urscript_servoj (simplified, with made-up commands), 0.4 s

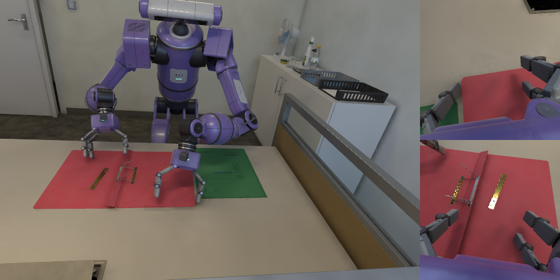R joints 10 37 12 139 -148 75 26, 471 -276 33, 64 12 -76, 1 -99 -15, 128. L joints 69 32 -37 96 -157 76 58, 708 -1 20, 59 -17 -79, -1 -98 20, 128. Torso joints 362. Camera 1353 -28 609, -86 15 -48, 12 99 10
right: servoj([0.1827, 0.6494, 0.2018, 2.4294, -2.5813, 1.3022, 0.4614])
right: rq_move(0)
left: servoj([1.2126, 0.5654, -0.6483, 1.6772, -2.7333, 1.3229, 1.0159])
left: rq_move(0)
set_torso([0.362])

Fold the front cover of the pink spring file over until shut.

right: servoj([0.1821, 0.6472, 0.2028, 2.4264, -2.5770, 1.2975, 0.4613])
left: servoj([1.1312, 0.6043, -0.5091, 1.7375, -2.5675, 1.1733, 1.0117])
